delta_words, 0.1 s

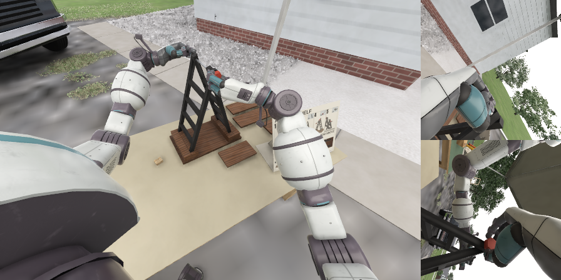R 26 287 536, -46 2 89, -84 -35 -42, 27, tips 21 33 152, 34 79 154, 9 82 154. L -81 279 753, 86 -10 -49, -50 -3 -87, 0, tips 30 -54 100, 26 -60 154, 8 -54 93. Base. Head 34 50. Camera 1472, 0 77 64, 100 0 0

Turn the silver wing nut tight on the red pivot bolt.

R up 2 near 1 tipaway 0 close 15t498516495i499494498m500492497 L right 4 down 7 away 1 tipaway 0t500500500i500500500m501500501 B500500500
